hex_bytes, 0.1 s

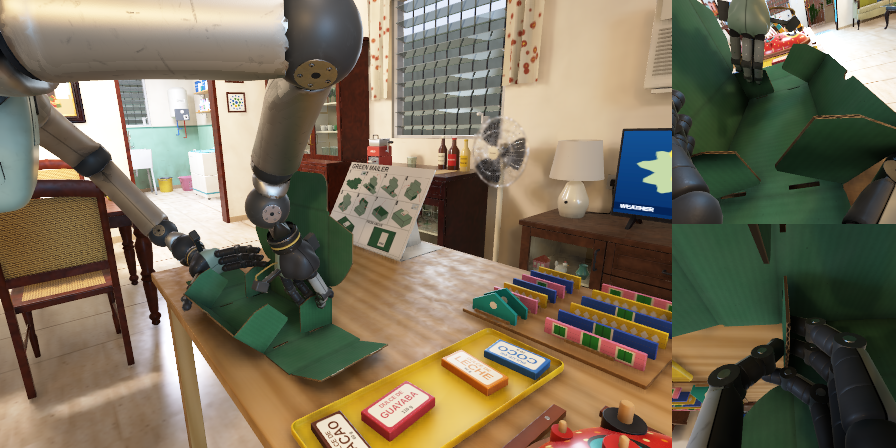R -50 343 722, 31 90 29, -68 0 73, 0, tips 0 -7 144, 23 11 147, 0 9 146, -23 -18 134. L -259 339 831, 68 11 -73, -71 36 -60, 126, tips 0 102 125, 23 -92 135, 0 -92 135, -23 -94 133. Base. Camera 411, -1 25 97, 100 4 0

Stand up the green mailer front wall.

800800800800800800FFF8008008008008008008008008008008008008017EF7F08018067ED00080080080080082C81A800829814800800800800800800
